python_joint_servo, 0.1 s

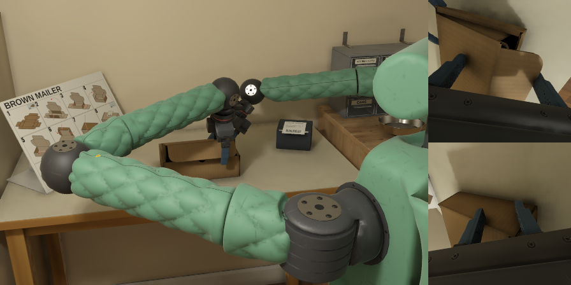R joints 100 28 -102 86 124 -51 58, 877 67 52, 2 63 -78, -19 -76 -62, 50. L joints 97 46 -86 118 81 -85 -31, 731 125 100, 32 -8 -94, -91 23 -33, 107. Torso joints 450. Camera -534 713 698, 84 -38 -38, -42 -91 -2
right.servo_j([1.743, 0.480, -1.782, 1.499, 2.157, -0.892, 1.017])
right.gripper.move(0.050)
left.servo_j([1.693, 0.796, -1.507, 2.057, 1.419, -1.485, -0.548])
left.gripper.move(0.107)
torso.move(0.450)

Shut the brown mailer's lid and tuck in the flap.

right.servo_j([1.741, 0.479, -1.780, 1.499, 2.161, -0.896, 1.011])
left.servo_j([1.702, 0.766, -1.508, 1.990, 1.458, -1.499, -0.585])
left.gripper.move(0.098)
